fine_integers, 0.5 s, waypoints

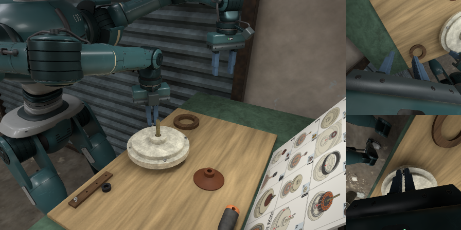R 348 102 904, 0 1 -100, 69 72 1, 8. L 502 289 1046, 0 0 -100, -64 -77 0, 45. Base. Camera 759 -464 1318, -44 75 -49, 86 51 0
34775,10223,90422,-11747,-29060,-159,795,50224,28930,104552,-29530,10661,-44,4487,0,0,0

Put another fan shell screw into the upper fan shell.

34768,10101,88947,-11755,-29058,-156,0,50166,28863,104543,-29571,10673,201,4487,-21,27,0
